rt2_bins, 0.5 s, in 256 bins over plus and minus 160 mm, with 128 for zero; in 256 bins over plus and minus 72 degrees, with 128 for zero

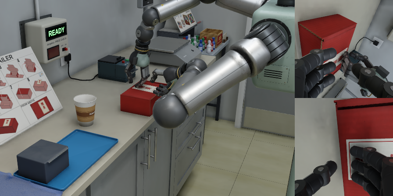R 667 -85 1000, 18 1 -98, -98 -4 -18, 21, tips 0 -20 145, 23 18 147, 0 19 146, -23 18 146. L 509 34 1051, 81 -30 -50, 56 17 81, 23, tips 0 21 145, 23 -20 147, 0 -20 147, -23 -20 147. Base. Camera -88 1413 1598, 39 -84 -37, -90 -43 2

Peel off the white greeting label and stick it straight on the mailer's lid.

0 128 128 128 128 128 128 211 128 128 128 128 128 128 128 128 128 128 128 128 124 150 131 122 134 129 208 128 128 128 128 128 128 128 128 128 128 128 128 128 128 128
